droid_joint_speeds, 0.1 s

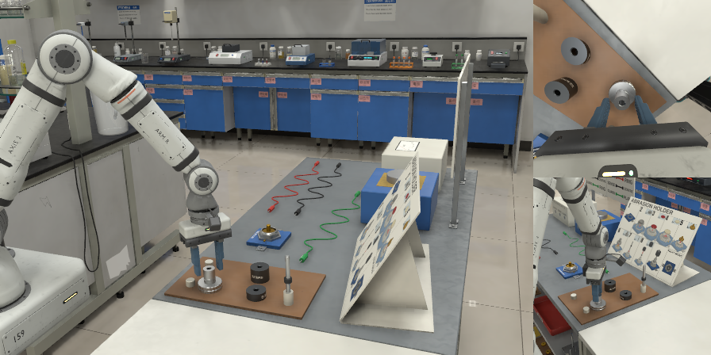R joints -37 29 116 0 35 -101, 439 283 63, 1 1 -100, -67 -74 -1, 44. Torso joints 515. Base. Camera 1007 -760 677, -35 88 -32, 93 36 -4

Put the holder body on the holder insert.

[-0.02, 0.07, 0.01, 0.00, -0.08, 0.02, 0.60, 0.000, 0.000, 0.000, 0.00]
